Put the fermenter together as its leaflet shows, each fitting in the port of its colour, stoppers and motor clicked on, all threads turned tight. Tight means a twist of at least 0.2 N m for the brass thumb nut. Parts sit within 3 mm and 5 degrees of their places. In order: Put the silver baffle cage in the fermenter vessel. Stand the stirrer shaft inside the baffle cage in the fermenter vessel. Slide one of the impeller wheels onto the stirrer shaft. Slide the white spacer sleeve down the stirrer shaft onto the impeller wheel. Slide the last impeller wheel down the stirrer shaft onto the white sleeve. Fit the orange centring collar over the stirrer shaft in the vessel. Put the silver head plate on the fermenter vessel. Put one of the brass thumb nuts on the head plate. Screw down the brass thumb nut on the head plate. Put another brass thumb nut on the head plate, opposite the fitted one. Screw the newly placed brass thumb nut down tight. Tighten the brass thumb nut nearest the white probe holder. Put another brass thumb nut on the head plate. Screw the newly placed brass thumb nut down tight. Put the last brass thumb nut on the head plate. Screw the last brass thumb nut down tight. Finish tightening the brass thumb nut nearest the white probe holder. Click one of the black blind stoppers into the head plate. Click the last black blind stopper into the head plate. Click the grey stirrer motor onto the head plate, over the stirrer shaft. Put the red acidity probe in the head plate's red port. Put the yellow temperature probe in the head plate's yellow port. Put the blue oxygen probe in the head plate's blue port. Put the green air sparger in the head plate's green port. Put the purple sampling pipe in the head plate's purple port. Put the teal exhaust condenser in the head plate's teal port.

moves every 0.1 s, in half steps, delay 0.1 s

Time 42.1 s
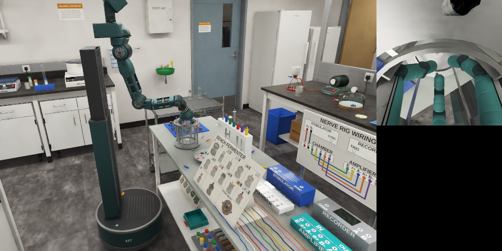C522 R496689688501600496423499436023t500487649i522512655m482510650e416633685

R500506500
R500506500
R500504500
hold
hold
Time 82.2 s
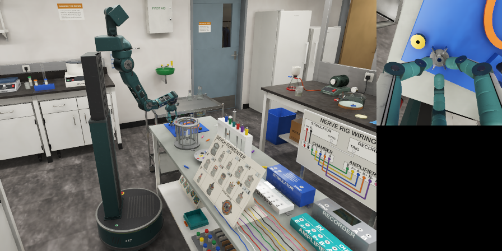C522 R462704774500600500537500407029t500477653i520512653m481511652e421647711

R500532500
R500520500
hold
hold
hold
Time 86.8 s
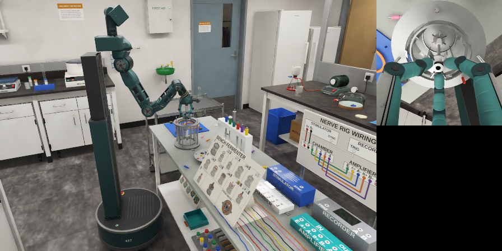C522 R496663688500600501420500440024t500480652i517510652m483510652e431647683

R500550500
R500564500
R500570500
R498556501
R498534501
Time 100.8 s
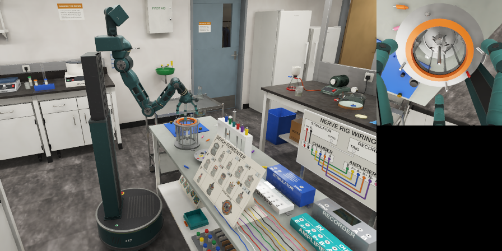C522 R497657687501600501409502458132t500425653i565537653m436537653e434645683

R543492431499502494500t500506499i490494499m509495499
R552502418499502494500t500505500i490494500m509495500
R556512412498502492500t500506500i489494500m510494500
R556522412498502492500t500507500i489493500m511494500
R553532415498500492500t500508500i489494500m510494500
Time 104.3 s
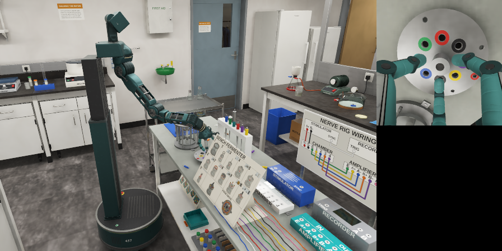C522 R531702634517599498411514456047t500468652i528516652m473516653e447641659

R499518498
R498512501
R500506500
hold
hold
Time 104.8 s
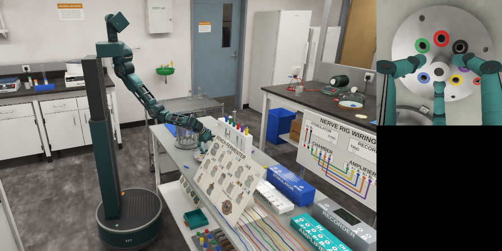C522 R531705634517598497411514456047t500468652i528516652m473516653e448640659

hold
Rt500505500i496498500m504497500
hold
Rm505497500
Rt500505500i496498500m505497500
Ri496498500m505497500
Rt500505500m505497500
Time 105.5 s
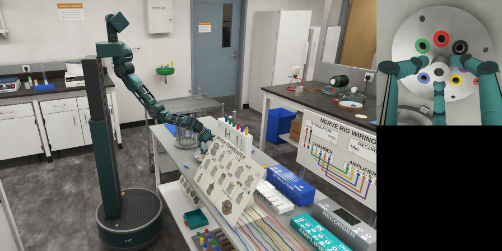C522 R531705634517598498411514456035t500474652i523513652m478512653e448640659

Rt500505500i496498500m505497500
Rt500501500i499500500m501499499
Rt500513494i484491492m517490491
Rt500525486i469482479m532482477
Rt500534478i460477467m540477465
Rt500528484i466481475m535480473
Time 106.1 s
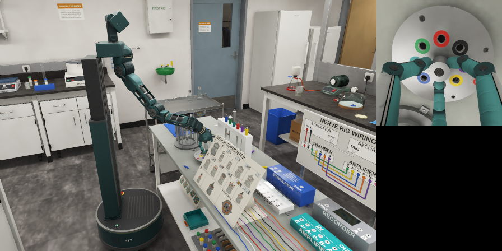C522 R531705634517598498411514456027t500478652i519511651m482510652e448640659

R498488501t500523488i472484482m530483480
R498472501
R502448499t500524486i470483479m532482477
R504422500t500527484i466481475m536480472
R502400510499502498500t500530482i463479471m539478467
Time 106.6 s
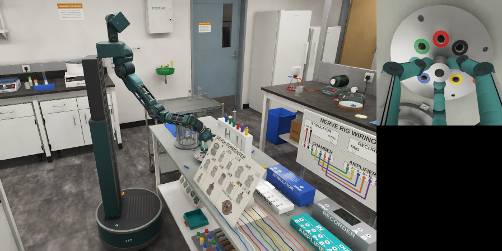C522 R531700634517599498411514456026t500479651i519511651m482511652e447641659

R503396525t500531481i462478469m540477465
R507394539498504501500
R507398548
R503398554500504500500
R497400559500504500500
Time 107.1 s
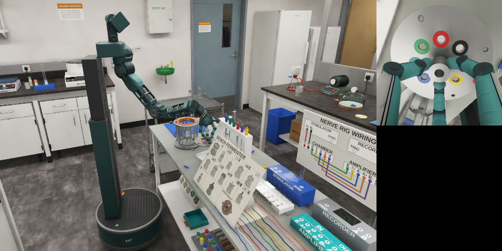C522 R532676643516599497410513458026t500479651i519511651m482511652e449641664

R491404564501506502500
R483408568501506502500
R474416572501506502500
R464424574500506500500
R452436576501506502500
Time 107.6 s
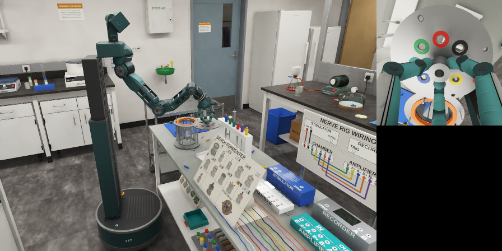C522 R528655660514599496408512463026t500479651i519511651m482511652e453640671

R439448577501506502500
R429464575501506502500
R423476572501506502500
R417488568499506503500i462480469m540477464
R415498560499504503500i462480469
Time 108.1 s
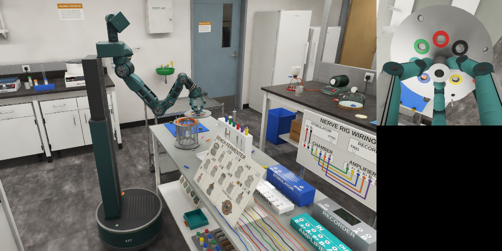C522 R511646680513599496406511469026t500479651i519511651m482511652e448646682

R425508547502504504500i462480469
R440514533i462480469
R462518518501502502500i462480469
R483518506i462480469
R496510500i462480469
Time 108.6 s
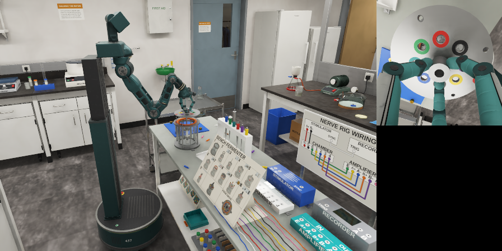C522 R496651689511599496405510472026t500479651i519511651m482511652e438652686

R497500499i462480469
Ri462480469
Ri462480469
Ri462480469
Ri462480469
Ri462480469
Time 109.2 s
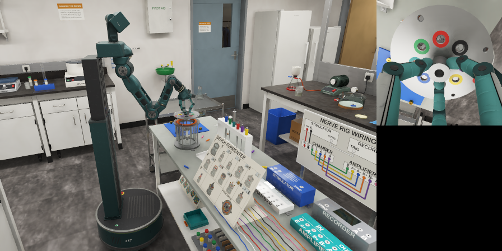C522 R496653689511599496405509471026t500479651i519511651m482511652e437653686

Ri462480469
Ri461480469
Ri461481469m541477464
Ri461481469
Ri461481469
Ri461481469
R497498499i461481469
R497506499500502500500i461481469
R497512499i461481469
R497510499i461481469
R496508500i461481469
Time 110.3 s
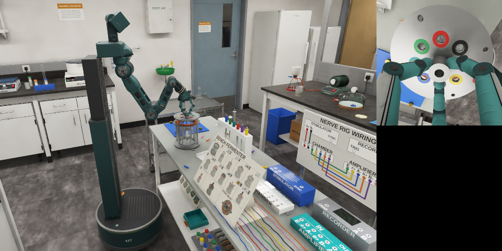C522 R496657689511599496404509472026t500479651i519511651m482511652e434654686

R496506500i461481469
R498506501i461481469
R498506501i461481469
R498508501i461481469
R496508500i461481469
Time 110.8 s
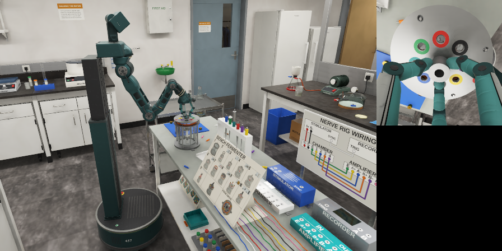C522 R496661689511599496404509472026t500479651i519511651m482511652e431656686

R496510500t499530482i461481469
R497508499t499530482i461482469
R498504501t499530482i461482469m541477463
R498500501502500499500t499530482i461482469
Rt499530482i461482469
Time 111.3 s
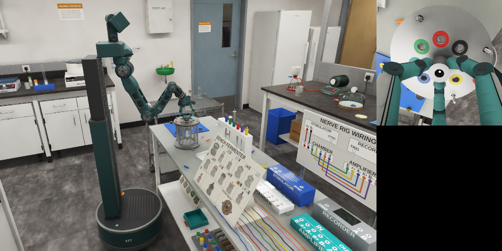C522 R496665689511599497404510472026t500479651i519511651m482510652e428657686

Rt499530482i461482469
Rt499530482i461482469
Rt499530482i461482469
R498492501t499530482i461482469
Rt499530482i461482469
Rt499530482i461482469
Rt499530482i461482469
Rt499530482i461482469
Rt499530482i461482469m541477462
Rt499530482i461482469m541477462
Rt499530482i461482469m541477462
Rt499528483i463481471m540477464
R497500499t500514493i479491489m522487487
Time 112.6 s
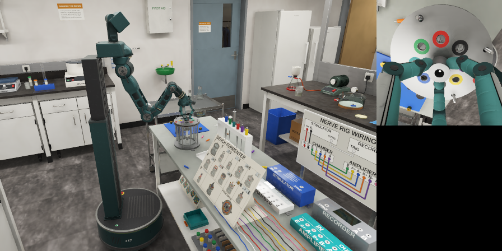C522 R496664689511599497404510472026t500479651i519511651m482510652e428657686

R497502499t500499500i499500500m501500500
R497502499i501500500m499500500
R498504501499500503500t500499500i501501500m499501500
Rt500499500i501501500m499501500
Rt500498500i502501500m498501500
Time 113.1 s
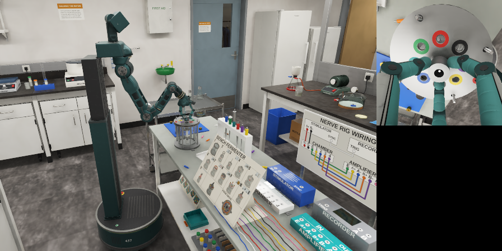C522 R496665689510599497404509472031t500476652i521512652m480512653e428657686

Rt500491500i507504500m492505499
Rt500491500i507504500
Rt500494501m494503500
hold
hold
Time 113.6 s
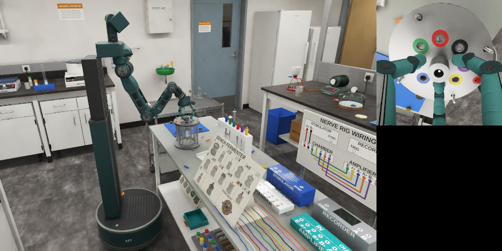C522 R496665689510599497404509472049t500467653i528516652m472516652e428657686

hold
R500488500
R500470500
R500460504500498500500
R501458511500494500500
R498464528501486502500
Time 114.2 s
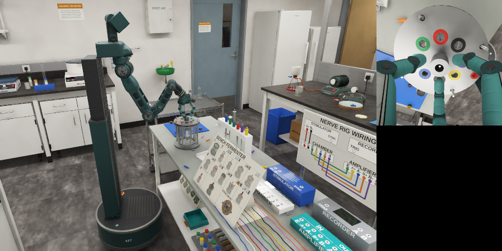C522 R496659690510599497405509471049t500467653i528516652m472516652e433655687

R495474551501476502500
R493482574501468502500
R491488588499464503500
R491494597500464504500
R490498604502464504500
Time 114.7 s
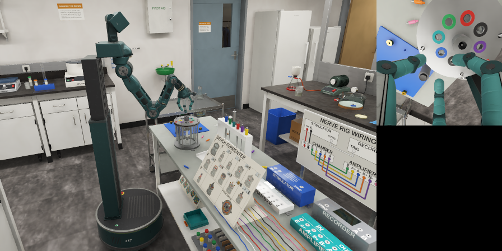C522 R494653707509600499415507448049t500467653i528516652m472516652e438652694

R490504606502466504500
R490512606502468504500
R490520604502470504500
R489528603501472502500
R491534602499476503500
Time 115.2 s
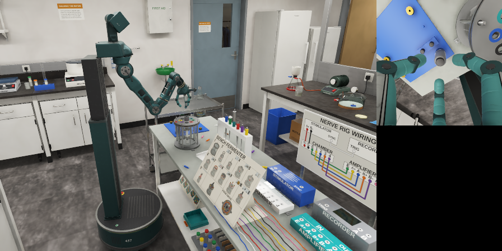C522 R491656735506600501434505425049t500467653i528516652m472516652e437650706

R492540599499478503500
R492548596501478502500
R491554593501480502500
R492558590501484502500
R493562588501488502500
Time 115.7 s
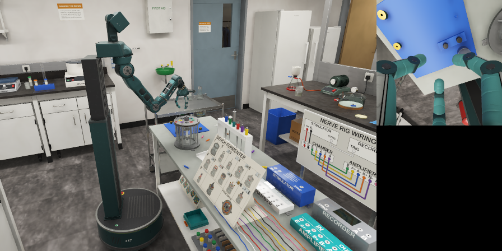C522 R489669761502600500450502413049t500467653i528516652m472516652e434649715

R493566583501492502500
R494568580
R494572580
R495572578500504500500
R494572571500506500500
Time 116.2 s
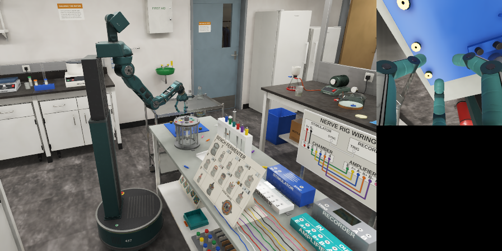C522 R486687783500600500455500411049t500467653i528516652m472516652e433646724

R496568562502510499500
R498558543502508499500
R500546522502506499500
R503528505
hold
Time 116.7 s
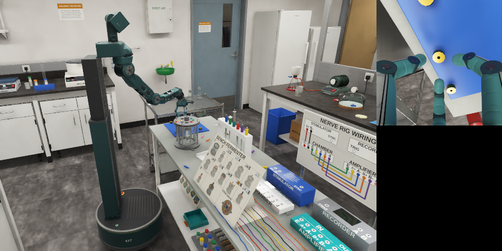C522 R485702795499600499449499414049t500467653i528516652m472516652e433641731

hold
R500500500
Rt500501500
R500506500t500504500i496498501m504498500
R502516499
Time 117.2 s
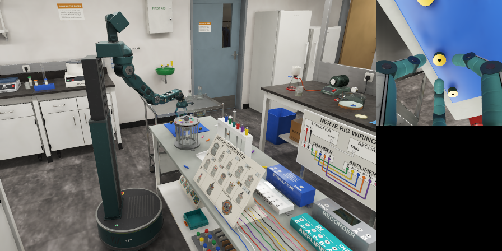C522 R485703795500600500449500414047t500469653i528516652m472516653e433641730

R502526499t500501500i499500500m501499500
R500534500t500508498i492495497m509495497
R500530500t500501500i499499500m501500500
R500522500
R500512500
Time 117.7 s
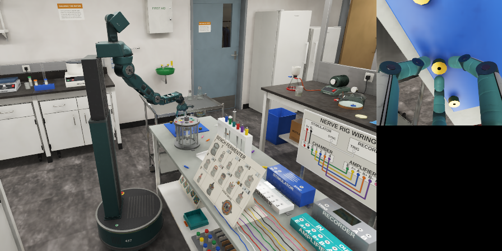C522 R486710795500600500449500414037t500473652i523513652m477513652e434640731

hold
hold
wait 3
R503500501
hold
hold
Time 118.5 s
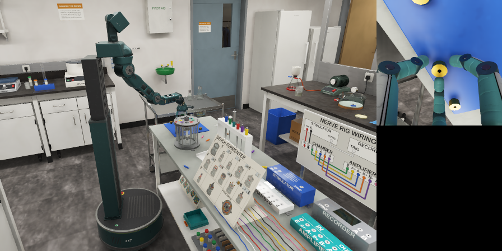C522 R486711795500600500449500414039t500472653i524514653m476514652e434640731

R499502498
hold
Rt500504500i496498500m503498500
R500500500t500505500i495497500m504498500
Rt500505500m504498500
Rt500505500i495497500m504498500
Rt500505500i495497500m504498500
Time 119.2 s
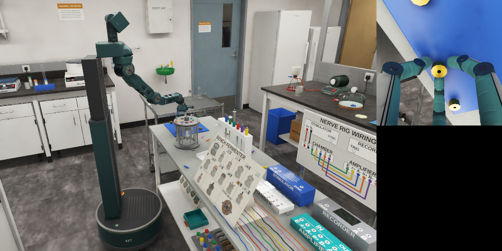C522 R486711795500600500449500414029t500478653i520511653m480512652e434640731

Rt500505500i495497500m504498500
Rt500505500i494497499m504497500
Rt500501500i494497499m504497500
Rt500504498i494497497m505497498
Rt500509495i488493493m511494494
Rt500514493i483490490m516491490
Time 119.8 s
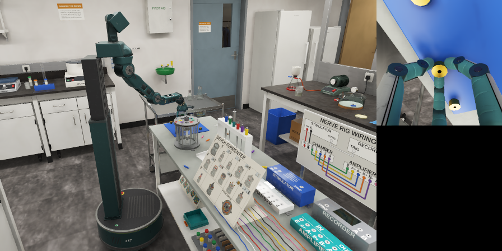C522 R486711795500600500449500414021t500482653i516509653m483510653e434640731

Ri483490490m516490490
R500496500
R500482500
R503466496i484491491
R512460483
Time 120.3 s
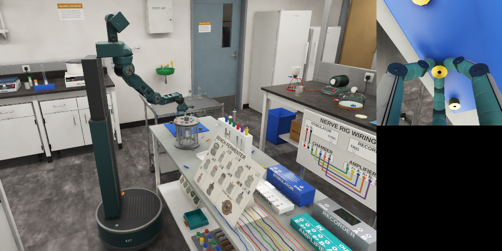C522 R486709795500600500449500414019t500483652i515509652m484510652e434641731

R527458467
R540454448
R548448433500502500500
R551446425
R549448421
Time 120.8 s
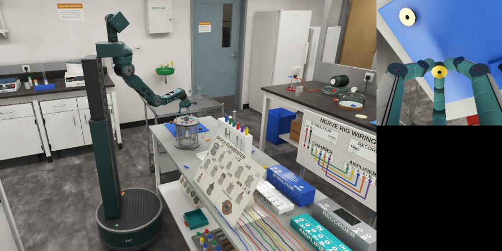C522 R495696783501600500449501414019t500483652i515509652m484510652e437644723

R548448420499502503500
R546450419
R543450418498502501500
R539452415
R536454412500502500500
